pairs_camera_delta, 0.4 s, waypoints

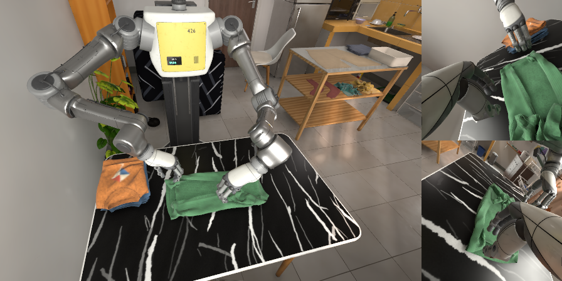R -169 138 803, -4 74 67, 100 1 5, 33, tips 14 26 134, 25 75 135, 7 76 136, -12 76 131. L 64 188 719, -20 75 64, 89 -14 44, 31, tips 15 -27 134, 25 -74 135, 7 -75 135, -11 -75 132. Base. Camera 1461, 4 -74 -67

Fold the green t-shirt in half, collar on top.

R: position x=+7 y=+12 z=+16 rotation rx=-0.1 ry=-2.0 rz=-1.1 grip=-1 thumb thumb_x=+0 thumb_y=+0 thumb_z=+0 index index_x=+0 index_y=+0 index_z=+0 middle middle_x=+0 middle_y=+0 middle_z=+0 ring ring_x=+0 ring_y=+0 ring_z=+0 | L: position x=-148 y=+25 z=+7 rotation rx=+1.8 ry=+3.6 rz=-6.6 grip=+2 thumb thumb_x=+0 thumb_y=+1 thumb_z=+0 index index_x=+0 index_y=-2 index_z=+0 middle middle_x=+0 middle_y=-1 middle_z=+0 ring ring_x=+0 ring_y=-2 ring_z=+0 | base forward=+0 left=+0 turn_left=+0.0
